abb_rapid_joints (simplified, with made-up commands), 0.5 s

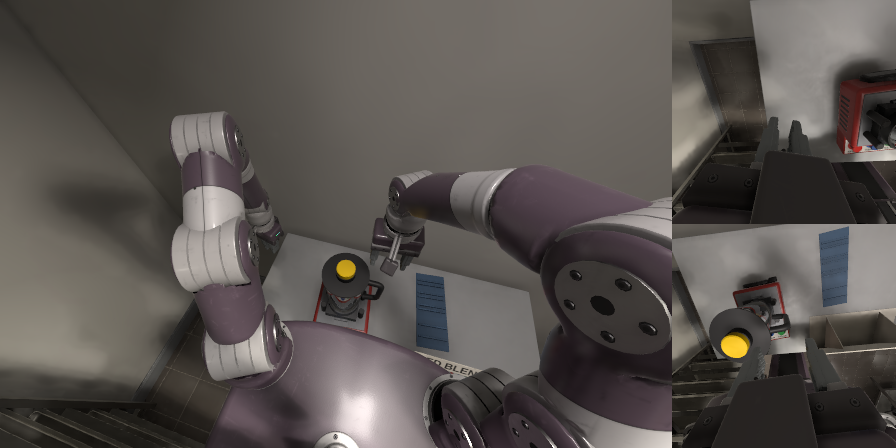R joints -34 -1 17 116 1 48 28, 310 -18 445, 0 1 -100, 9 -100 -1, 57. L joints 26 32 22 110 0 17 -40, 368 340 251, 0 0 -100, -24 -97 0, 17. Torso joints 898. Base. Camera 12 21 965, 57 16 -81, 28 -96 0
T_ROB_R: MoveAbsJ [-33.9,-0.9,16.9,115.7,0.9,47.7,28.3], v10, fine, tool0;
T_ROB_R: g_MoveTo 56.9;
T_ROB_L: MoveAbsJ [26.1,31.6,21.6,110.1,-0.4,16.9,-39.7], v10, fine, tool0;
T_ROB_L: g_MoveTo 17.3;
Set_torso [898.1];
Set_base [0.0,0.0,0.0];

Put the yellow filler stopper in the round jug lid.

T_ROB_R: MoveAbsJ [-24.1,-3.0,18.8,119.6,0.1,44.8,18.9], v150, fine, tool0;
T_ROB_L: MoveAbsJ [26.1,31.6,21.6,110.0,-0.6,16.9,-39.5], v10, fine, tool0;
Set_base [0.1,0.0,0.0];
